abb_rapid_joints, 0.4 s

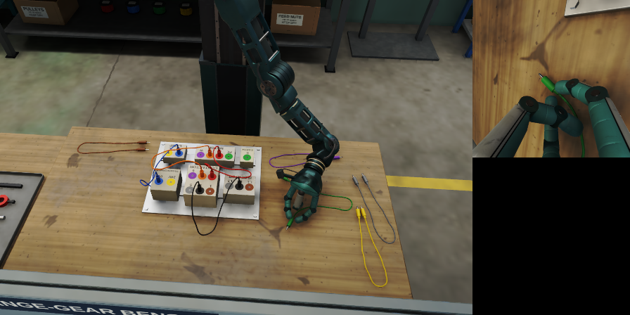R joints -67 25 29 -83 -84 -54, 412 257 858, 60 -25 -76, -70 30 -65, 24, tips 0 30 107, 13 8 152, -14 8 152. Torso joints 829. Base. Camera 1019 159 1866, -63 -8 -77, -13 99 0
MoveAbsJ [-66.8,24.9,29.1,-82.7,-84.2,-54.2], vmax, fine, tool0;
g_MoveTo 23.8;
Set_thumb [0.0,29.5,106.6];
Set_index [13.2,7.6,151.8];
Set_middle [-13.7,7.9,151.7];
Set_torso [829.2];
Set_base [0.0,0.0,0.0];

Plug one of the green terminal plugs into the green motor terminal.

MoveAbsJ [-66.6,24.8,28.4,-82.6,-83.8,-53.7], vmax, fine, tool0;
g_MoveTo 1.2;
Set_thumb [0.0,29.3,106.0];
Set_index [3.6,2.5,147.1];
Set_middle [-4.7,3.6,147.1];
Set_base [-0.1,0.0,0.0];
